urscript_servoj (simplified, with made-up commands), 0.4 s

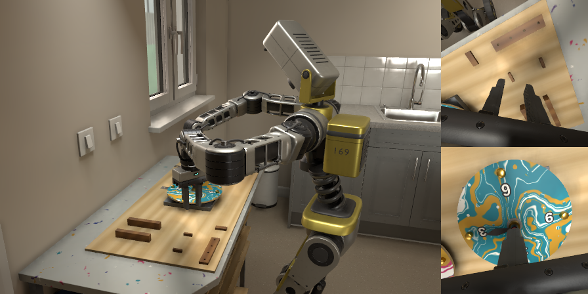R joints 94 -4 -109 64 -77 75 51, 479 60 97, -1 0 -100, -24 97 0, 0. L joints 107 81 -111 128 90 -85 20, 324 319 142, 0 0 -100, 45 89 0, 33. Torso joints 429. Base. Camera -228 1180 651, 45 -84 -30, -88 -47 1
right: servoj([1.6485, -0.0617, -1.9110, 1.1206, -1.3375, 1.3006, 0.8963])
right: rq_move(255)
left: servoj([1.8757, 1.4188, -1.9434, 2.2390, 1.5639, -1.4877, 0.3483])
left: rq_move(179)
set_torso([0.429])
set_base([0.000, 0.000, 0.0000])

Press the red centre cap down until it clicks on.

right: servoj([1.6298, -0.0683, -1.9196, 1.1057, -1.3460, 1.2883, 0.8904])
left: servoj([1.8745, 1.4160, -1.9440, 2.2344, 1.5647, -1.4865, 0.3463])
set_base([0.000, 0.000, -0.0002])
